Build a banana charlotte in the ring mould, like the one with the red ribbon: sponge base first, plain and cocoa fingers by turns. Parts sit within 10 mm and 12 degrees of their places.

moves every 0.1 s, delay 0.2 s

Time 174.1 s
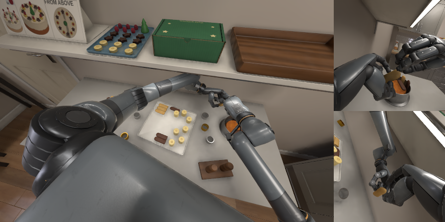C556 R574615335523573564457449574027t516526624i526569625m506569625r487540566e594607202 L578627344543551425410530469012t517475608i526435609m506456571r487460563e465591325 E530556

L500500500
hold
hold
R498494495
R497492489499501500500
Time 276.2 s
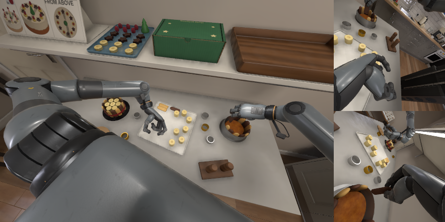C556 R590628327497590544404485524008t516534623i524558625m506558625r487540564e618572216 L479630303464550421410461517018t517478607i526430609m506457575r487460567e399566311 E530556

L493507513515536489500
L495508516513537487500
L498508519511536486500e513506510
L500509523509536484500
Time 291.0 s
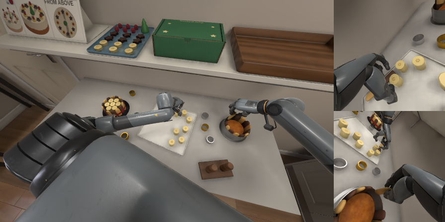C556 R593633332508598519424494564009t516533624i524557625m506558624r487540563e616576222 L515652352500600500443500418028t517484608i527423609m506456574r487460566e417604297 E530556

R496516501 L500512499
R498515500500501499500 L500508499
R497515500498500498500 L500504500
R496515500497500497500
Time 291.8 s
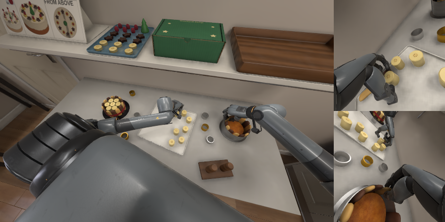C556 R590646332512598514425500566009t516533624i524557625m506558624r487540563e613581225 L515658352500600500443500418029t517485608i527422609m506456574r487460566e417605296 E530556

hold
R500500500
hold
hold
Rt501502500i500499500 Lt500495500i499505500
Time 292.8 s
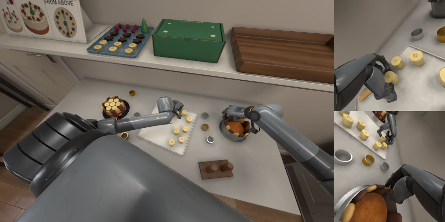C556 R590647332513598513425501566011t516531624i524558625m506559625r487540563e613581226 L515658352500600500443500418021t517480608i526428609m506456574r487460566e417605296 E530556

Rt500493500i501510500m500508500r500500502 Lt500501500i500501500
Rt500495499i501508499m500507500r500500503 Li500500499m500500499r500500499
Rr500500503 Lt500498499i500502499m500500498r500500498
Lm500500497
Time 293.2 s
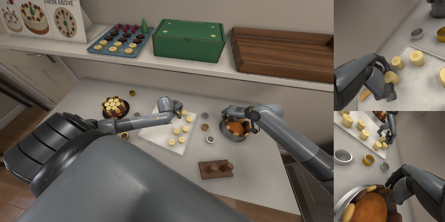C556 R590647332513598513425501566025t516525624i525567625m506567625r487540564e613581226 L515658352500600500443500418020t517480608i526431609m506456574r487460566e417605296 E530556

Rt501500500r500500501 Lr500499498
hold
hold
hold
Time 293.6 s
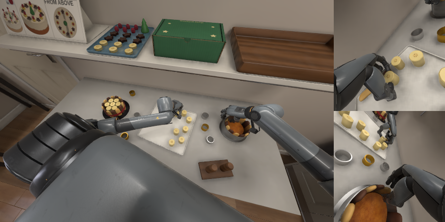C556 R590647332513598513425501566027t517525623i525569624m506568625r487540566e613581226 L515658352500600500443500418018t517478607i526432609m506456571r487459564e417605296 E530556

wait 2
R500494500
R500484500
R500479500
R500481500
R499488500 L499497500
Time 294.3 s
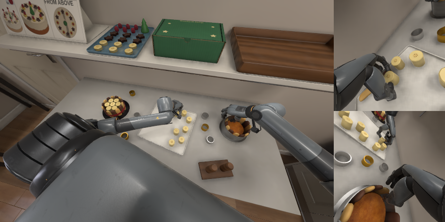C556 R590642332513598514425501566027t517525623i525569624m506568625r487540566e614579225 L515658352500600500443500418018t517478607i526432609m506456571r487459564e417605296 E530556

R500494500 L500492500
L500489498
R500500500 L501489495
L503491486
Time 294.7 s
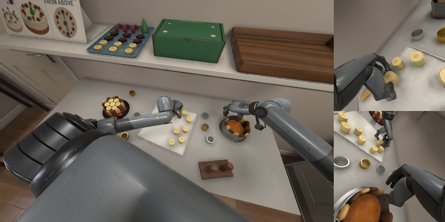C556 R590638332514598513425501566027t517525623i525569624m506568625r487540566e615577225 L515656352500600500443500418018t517478607i526432609m506456571r487459564e417605296 E530556

L507495473
L509499466
L508501467
L506503476
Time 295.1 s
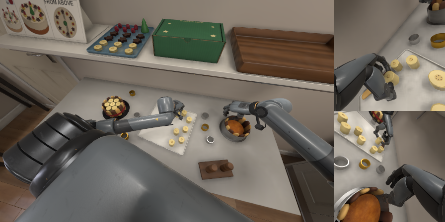C556 R590638332513598513425501566027t517525623i525569624m506568625r487540566e615577225 L517653342500600500443500418018t517478607i526432609m506456571r487459564e417607292 E530556

L503509489
L501511497
L500510500
L499507500
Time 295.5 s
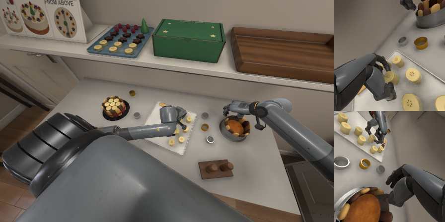C556 R590638332513598513425501566027t517525623i525569624m506568625r487540566e615577225 L519656335500600500443500418018t517478607i526432609m506456571r487459564e417609289 E530556

hold
hold
L500500500
hold
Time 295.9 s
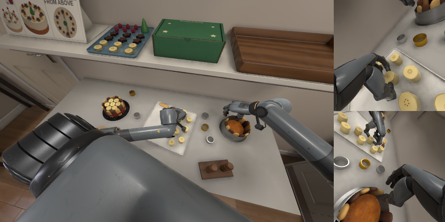C556 R590638332513598513425501566027t517525623i525569624m506568625r487540566e615577225 L518658335500600500443500418018t517478607i526432609m506456571r487459564e417609288 E530556

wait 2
Li500501500
Li500501500
Lt500501500i500499500
Lt500502500i500498500
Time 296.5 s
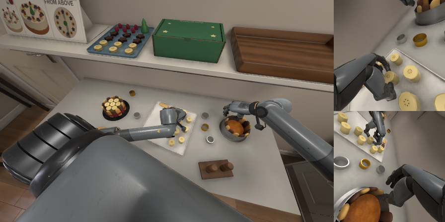C556 R590638332513598513425501566027t517525623i525569624m506568625r487540566e615577225 L519658335500600500443500418018t517478607i526431609m506456571r487459564e418609288 E530556

Lt500503500i500497499
Lt500504500i500497500
Lt500504500i500494500m500500501r500500501
Lm500500502r500501502
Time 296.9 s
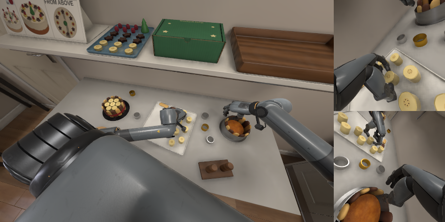C556 R590638332513598513425501566027t517525623i525569624m506568625r487540566e615577225 L519658335500600500443500418024t517482607i526428609m506456571r487459564e418609288 E530556

Lm500500503r500501502
Lr500500502
Lr500500501
Lr500500501
hold
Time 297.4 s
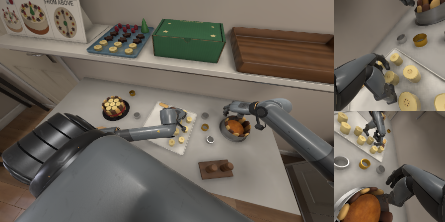C556 R590638332513598513425501566027t517525623i525569624m506568625r487540566e615577225 L519658335500600500443500418027t517484607i527423609m506456574r487460566e418609288 E530556

L500499500
L500491500
L500479500e498496507
L500474501e499495509
L501479503e501496508
L502486507
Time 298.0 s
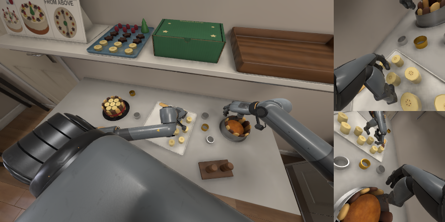C556 R590638332513598513425501566027t517525623i525569624m506568625r487540566e615577225 L519651335500600500443500418027t517484607i527423609m506456574r487460567e417608291 E530556

L502491511
L502493513
L501494514
L501495513
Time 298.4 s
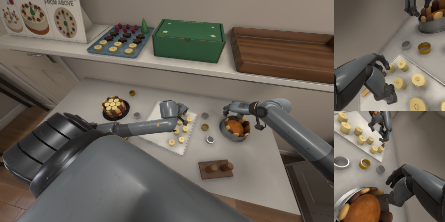C556 R590638332513598513425501566027t517525623i525569624m506568625r487540566e615577225 L519647339500600500443500418027t517484607i527423609m506456574r487460567e418607294 E530556

L501495513
L501495512
L501496512
L500498511500504500500
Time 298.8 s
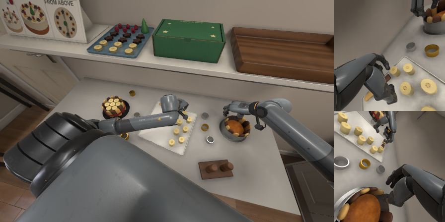C556 R590638332513598513425501566027t517525623i525569624m506568625r487540566e615577225 L520644345500600500443500418027t517484607i527423609m506456574r487460567e420606297 E530556

L500498511500510500500
L500498510500520501500
L500499510499530501500
L499500509499535501500
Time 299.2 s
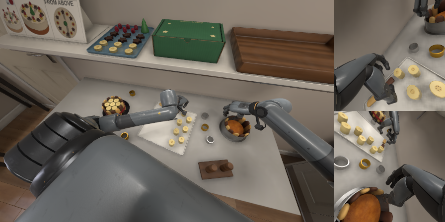C556 R590638332513598513425501566027t517525623i525569624m506568625r487540566e615577225 L520643350499600500430499428027t517484607i527423609m506456574r487460567e418602302 E530556

L499500509499537501500
L499501508499538501500
L499501508500538501500
L498502507500538501500
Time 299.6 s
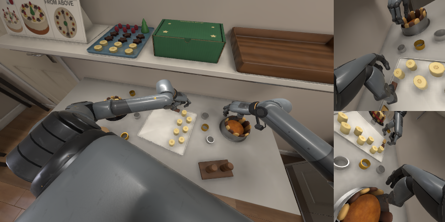C556 R590638332514598513425501566027t517525623i525569624m506568625r487540566e615577225 L520643353497600500405497468027t517484607i527423609m506456574r487460567e416589314 E530556

L498503506500538501500
L498503506500539501500
L498504505500539501500
L497505504500538501500
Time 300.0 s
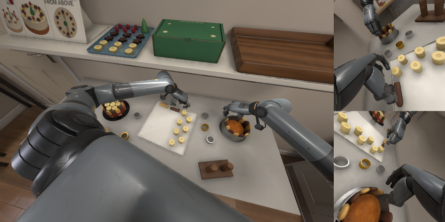C556 R590638332514598513425501566027t517525623i525569624m506568625r487540566e615577225 L519645357496600503405495532027t517484607i527423609m506456574r487460567e423582323 E530556

L497506503501538501500
L497506503501538501500
L496506503501538501500
L495507503502538501500
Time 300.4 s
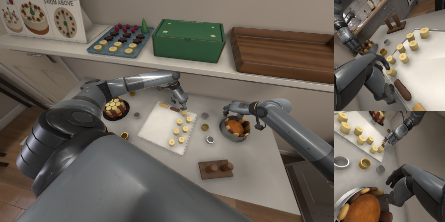C556 R590638332514598513425501566027t517525623i525569624m506568625r487540566e615577225 L518647359497600506438493578027t517484607i527423609m506456574r487460567e435582328 E530556

L495508503502538500500
L495509502502537500500
L495509501502535500500
L496507501501528501500
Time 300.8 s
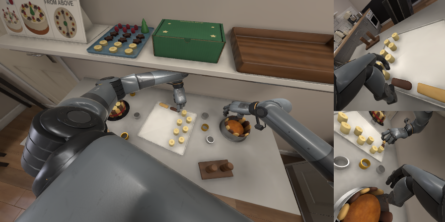C556 R590638332514598513425501566027t517525623i525569624m506568625r487540566e615577225 L516650360501600509483491598027t517484607i527423609m506456574r487460567e446581331 E530556

L497504501501517501500
L499502500501509500500
hold
hold
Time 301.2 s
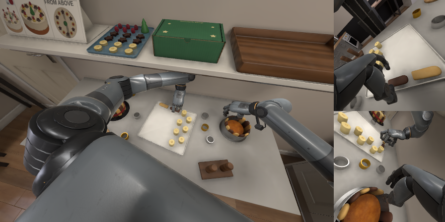C556 R590638332513598513425501566027t517525623i525569624m506568625r487540566e615577225 L514653361504599510519490598027t517484607i527423609m506456574r487460567e451581331 E530556

hold
L500504500500501500500t500495500i499505500
L500509500500502500500
L501517500500504500500i499505500
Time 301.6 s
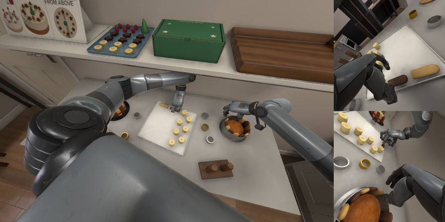C556 R590638332513598513425501566027t517525623i525569624m506568625r487540566e615577225 L514653361504599510521489597026t517483607i527425609m506456574r487460567e451581331 E530556

L501522499499505500500t501501500i500501499
L501518499499504500500t501501500i500501499m500500499r500500499
L500511500500503500500t500499500i500501500m500500501r500500501
L499505499499502501500t499500500m500500499r500500499
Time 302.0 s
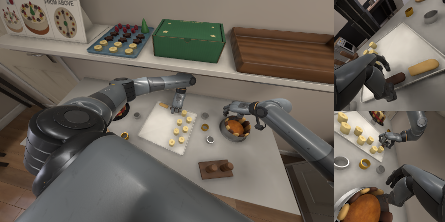C556 R590638332513598513425501566027t517525623i525569624m506568625r487540566e615577225 L515661360505600508526491596021t517480607i526429609m506456574r487460567e456584330 E530556

L498502496498500501500t500499500m500500501r500500501
L496500492497500501500t500499500
L494501488497500502500
L493501487498500502500
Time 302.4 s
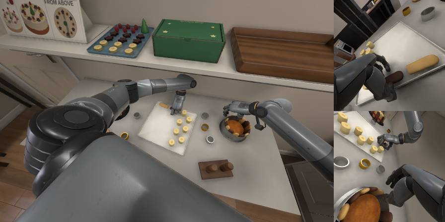C556 R590638332513598513425501566027t517525623i525569624m506568625r487540566e615577225 L514663359503600506528494596019t517479607i526430609m506456575r487460567e456585330 E530556

L493501487
L496500491
L498500496501500499500
L500501500504500497500
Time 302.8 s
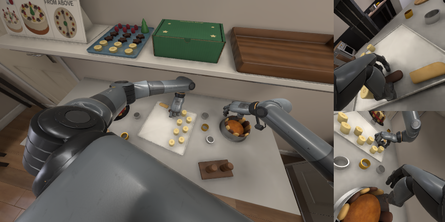C556 R590638332513598513425501566027t517525623i525569624m506568625r487540566e615577225 L511663354502600504528496596019t517478607i526430609m506456575r487460567e452586329 E530556

L501502502506500497500e489497501
L501501502505500498500
hold
Li500499500
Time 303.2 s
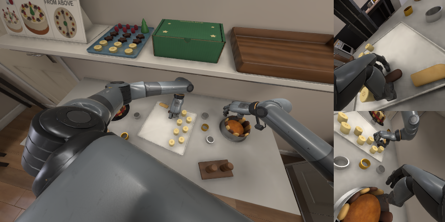C556 R590638332513598513425501566027t517525623i525569624m506568625r487540566e615577225 L511663354505599510528489595019t517478607i526430609m506456575r487460567e448585329 E530556

hold
Li500499501
hold
R499500500 L499501500499499500500t500498500i500502501
R496499498500497499500 L500502502494494502500t500495500i500505500
R490498496499492497500 L500503504489490505500
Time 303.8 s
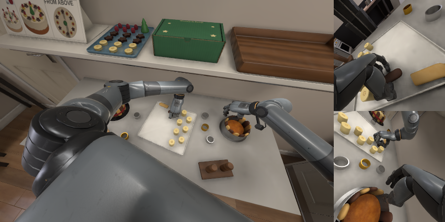C556 R590638332513598513425501566027t517525623i525569624m506568625r487540566e615577225 L511663354505599510528489595018t517478607i526430609m506456575r487460567e448585329 E530556

R479495493499482494500 L500503504492493504500i500505500
R469493489500473491500 Lt500502500i500500501
R462492484501468488500e501490510 Lt500502500i500501500m500500499r500500498
R460490483502467487500 L499501499t500501500m500500497r500500497
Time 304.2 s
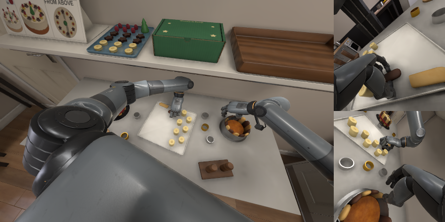C556 R582636329518597517411509545027t517525623i525569624m506568625r487540566e615576227 L511664355500600500519500598013t517474607i526434609m506456575r487460567e454585329 E530556

R461491483503467488500 Lt500498500i500502500r500500497
R461492483504466489500 Lm500500497r500500497
R462492483506466490500 Li500502500m500500498
R462491483508466491500 Lm500500498
